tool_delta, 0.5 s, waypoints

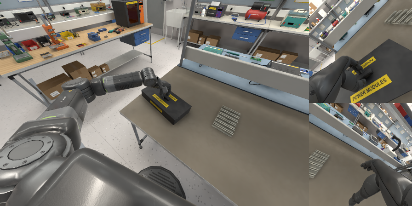R 540 250 105, 0 100 0, 79 0 62, 96, tips 15 -12 123, 21 106 124, 4 106 125, -13 107 122, -28 104 102. L 65 495 480, 3 100 2, -77 4 -63, 15, tips 15 -31 124, 23 -61 125, 7 -61 125, -10 -42 56, -22 -41 51. Base. Head 23 49. Camera 1423, -1 76 65, 100 1 0

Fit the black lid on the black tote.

R500500500500500500500 L501500453500500500532t500516500i500483500m500483500r500502508l501502507 B500500500
